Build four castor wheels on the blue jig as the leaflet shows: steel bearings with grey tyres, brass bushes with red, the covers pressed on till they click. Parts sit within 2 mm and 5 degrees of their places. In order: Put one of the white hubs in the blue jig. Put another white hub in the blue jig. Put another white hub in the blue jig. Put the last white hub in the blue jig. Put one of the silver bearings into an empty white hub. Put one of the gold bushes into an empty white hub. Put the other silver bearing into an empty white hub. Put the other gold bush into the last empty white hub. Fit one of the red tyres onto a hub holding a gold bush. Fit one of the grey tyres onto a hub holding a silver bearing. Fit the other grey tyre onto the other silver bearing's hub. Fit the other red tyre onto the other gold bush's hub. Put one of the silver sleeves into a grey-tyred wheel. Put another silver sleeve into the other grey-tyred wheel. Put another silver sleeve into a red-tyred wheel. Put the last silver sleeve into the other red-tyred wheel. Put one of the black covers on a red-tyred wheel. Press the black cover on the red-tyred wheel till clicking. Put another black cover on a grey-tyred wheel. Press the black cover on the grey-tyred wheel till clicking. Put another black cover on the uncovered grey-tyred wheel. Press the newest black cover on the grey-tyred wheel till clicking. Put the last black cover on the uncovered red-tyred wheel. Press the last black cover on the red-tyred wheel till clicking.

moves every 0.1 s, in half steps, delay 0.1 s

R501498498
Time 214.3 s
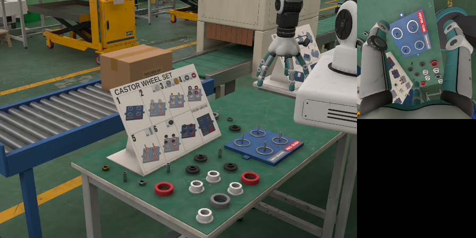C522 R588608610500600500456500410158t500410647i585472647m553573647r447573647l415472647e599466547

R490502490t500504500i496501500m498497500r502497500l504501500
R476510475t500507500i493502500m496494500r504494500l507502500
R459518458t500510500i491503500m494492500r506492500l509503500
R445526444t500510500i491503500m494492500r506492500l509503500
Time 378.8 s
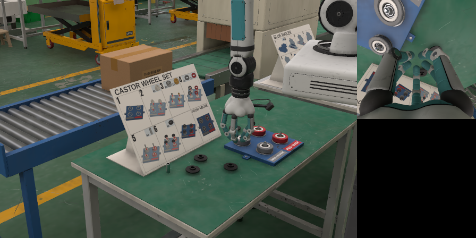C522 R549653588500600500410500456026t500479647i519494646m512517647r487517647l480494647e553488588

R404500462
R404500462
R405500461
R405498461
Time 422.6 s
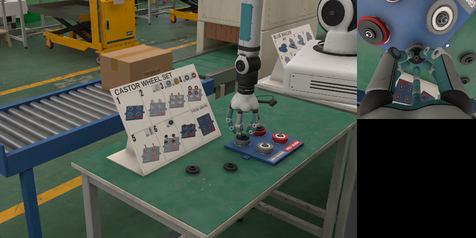C522 R560659615500600500410500456031t500477647i523493647m514519647r486520647l477493647e566495607

R501510498t500501500i499500500m500499500r501498500l501500500
R503514500t500502499i497501499m498497498r502497499l503501499
R503514500t500505498i493502497m495494496r504494497l507502497
R501514498t500498502i502499502m502503502r499502502l498499502
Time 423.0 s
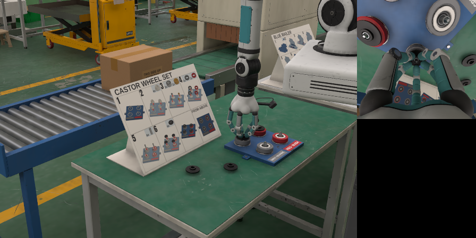C522 R560661615500600500410500456021t500481645i517494645m510514644r489515645l482494645e565497608

R501514498t500496502
R501514498t500494503i506498503m505506503r496505503l494498503
Rt500493503i507498503m505506503r496506503l494498503
Rt500493504i508498504m505506504r495507504l493498504
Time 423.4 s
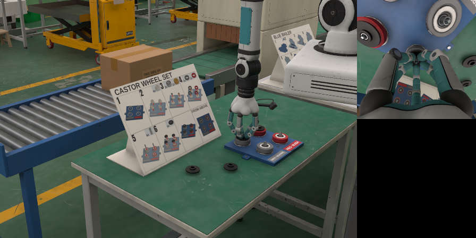C522 R560662615500600500410500456018t500483644i516495644m510514644r490514644l484495644e565498609

Rt500492504i509498504m505506504r495507504l492498504
Rt500491504m506507504r494508504
R501502498t500486504i514496504m508511504r492511504l487496504
R501480498t500481504i519494504m511515504r489516504l482494504
R489462485t500480502i520494502m512517502r488517502l480494502
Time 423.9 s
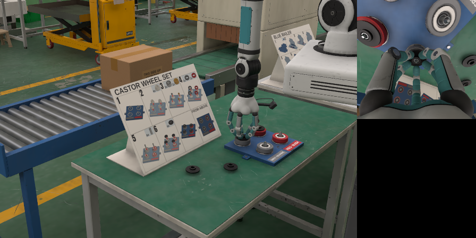C522 R560661615500600500410500456035t500474648i524492647m515521647r485520647l476492647e565497608

R463452459t500491499i510497499m506509499r494509499l489497499
R443462440t500498498i503499498m502503498r498503498l496499498
R432482428i499500498r501499498l501500498
R429494426t500502499i498500499m499499499
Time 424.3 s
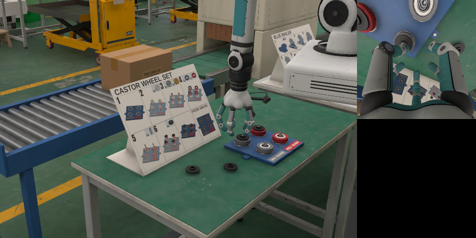C522 R550653605500600500410500456061t500462647i537488647m523531647r478531647l463488647e561489598

R429498426l501500500
R429498426
R426498426
R426500426
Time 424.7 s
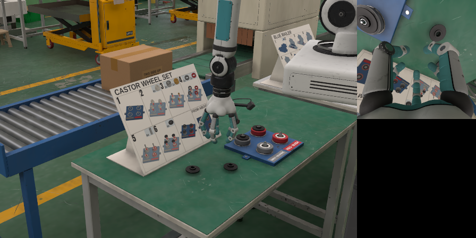C522 R534653589500600500410500456059t500463646i535488646m522530646r478530646l464489647e549489583

R428504427
R432514431
R442524439
R457530454
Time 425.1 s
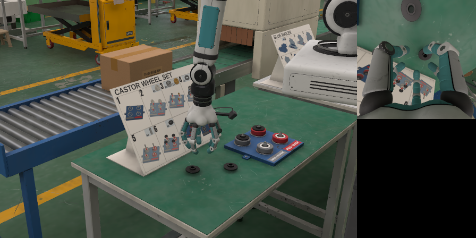C522 R517655573500600501410500456059t500463646i535488646m522530646r478530646l465489647e540492568

R476530475
R492524491
hold
hold
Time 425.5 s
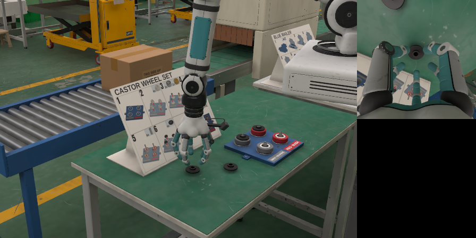C522 R512661568500600500410500456059t500463646i535488646m522530646r478530646l465489647e534499563

hold
hold
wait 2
R503498503
hold
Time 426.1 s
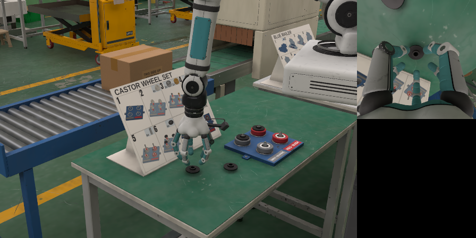C522 R512661568500600500410500456059t500463646i535488646m522530646r478530646l465489647e534499563

hold
hold
R502514501
R502532501
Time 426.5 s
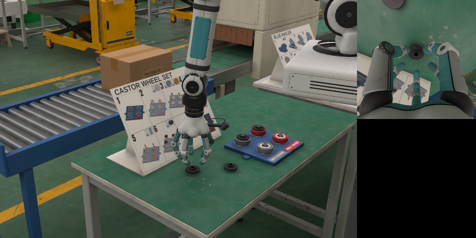C522 R512662568500600500410500456059t500463646i535488646m522530646r478530646l465489647e534499563

R502538501
R502536501
R502528501
R504520501
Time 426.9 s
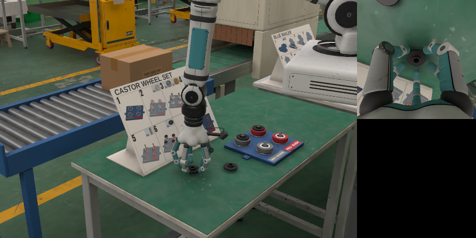C522 R512670568500600500410500456059t500463646i535488646m522530646r478530646l465489647e531506564

hold
R502500501
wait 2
Rt500501500i499501500m499499500r500499500l502501500
Rt500504500i496502500m498496500r502496500l505502500
Rt500504500
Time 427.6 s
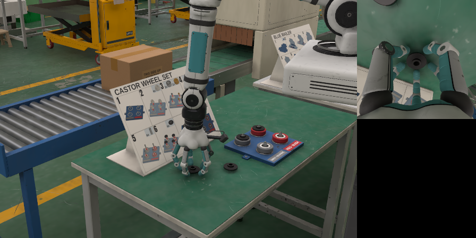C522 R512672568500600500410500456058t500463646i535488646m522530646r478530646l465488647e530509564

R503500500t500504500i496501500m498496500r503497500l505502500
Rt500504500i496501500m497497500r503497500l505502500
Rt500504500i496501500m497497500r503497500l505501500
Rt500504500i496501500m497497500r502496500l505501500
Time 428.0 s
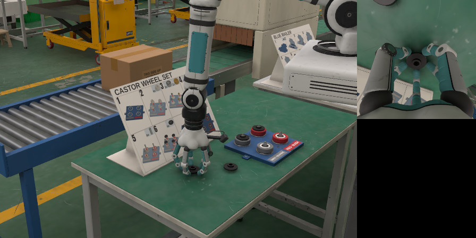C522 R512672568500600500410500456048t500468646i531490646m519526646r481526646l470490647e530509564

Rt500499500i500499500m500501500r502496500l500500499
Rt500502499i496501499m498497499r502497499l504501499
Rt500506497i492503496m495493496r505494496l509503496
R503496500t500508497i490503496m494492496r505493496l510504496
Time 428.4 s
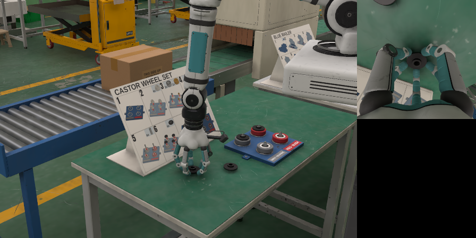C522 R512672568500600500410500456045t500469646i529490647m518525647r482524647l472491647e530509564

R502476501
R505454504t500506498i492503497
R518434510l509503496
R537424518
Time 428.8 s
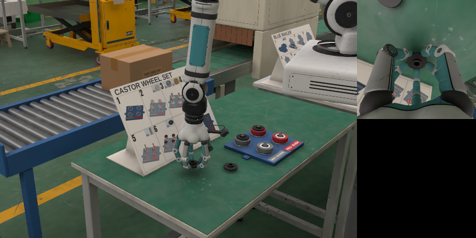C522 R513665569500600500410500456043t500471646i529491646m518524646r483524646l472491646e532504564

R560438528
R580462538
R589484543
R591494544
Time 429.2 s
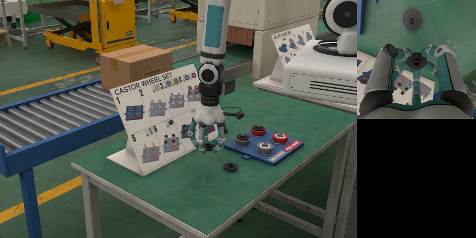C522 R527654575500600500410500456043t500471646i529491646m518524646r483524646l473491646e541491569

R591498544
R591500544
R591498544
R591498544
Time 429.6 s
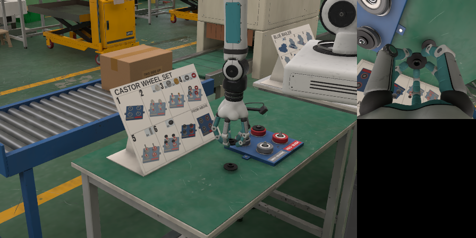C522 R547654585500600500410499456043t500471646i529491646m518524646r483524646l473491646e548489582

R591500544
R589502543
R582504539
R573506534
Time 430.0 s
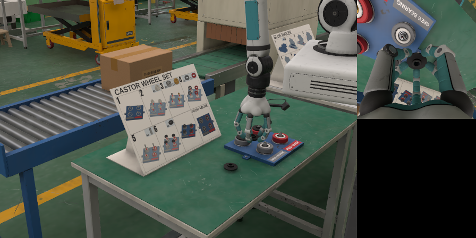C522 R567654594499600499410499456043t500471646i529491646m518524646r483524646l473491646e561490599

R555510525
R534512515
R515508507
hold
